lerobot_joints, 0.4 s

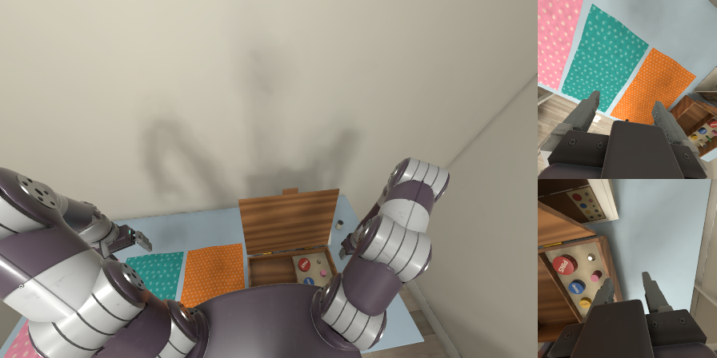R joints 44 37 27 116 11 0 -56, 266 -392 145, 0 1 -100, 0 -100 -1, 51. L joints 41 18 5 122 0 35 -22, 307 403 334, 1 1 -100, 34 -94 0, 94. Torso joints 852. Base. Camera 21 -15 929, 68 -9 -72, -14 -99 0
{"right_j1.pos": 44.5, "right_j2.pos": 37.0, "right_j3.pos": 27.3, "right_j4.pos": 115.8, "right_j5.pos": 11.5, "right_j6.pos": 0.3, "right_j7.pos": -56.2, "right_grip.pos": 55, "left_j1.pos": 41.4, "left_j2.pos": 17.9, "left_j3.pos": 5.2, "left_j4.pos": 121.9, "left_j5.pos": 0.2, "left_j6.pos": 34.6, "left_j7.pos": -21.8, "left_grip.pos": 100, "t1.pos": 852.2, "forward.pos": 0.0, "left.pos": 0.0, "turn_left.pos": 0.0}

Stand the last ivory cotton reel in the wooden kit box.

{"right_j1.pos": 44.2, "right_j2.pos": 36.7, "right_j3.pos": 27.4, "right_j4.pos": 116.1, "right_j5.pos": 11.6, "right_j6.pos": 0.0, "right_j7.pos": -56.0, "right_grip.pos": 55, "left_j1.pos": 41.7, "left_j2.pos": 18.2, "left_j3.pos": 5.2, "left_j4.pos": 121.6, "left_j5.pos": 0.3, "left_j6.pos": 34.7, "left_j7.pos": -22.2, "left_grip.pos": 100, "t1.pos": 852.2, "forward.pos": -1.4, "left.pos": -65.3, "turn_left.pos": 0.0}
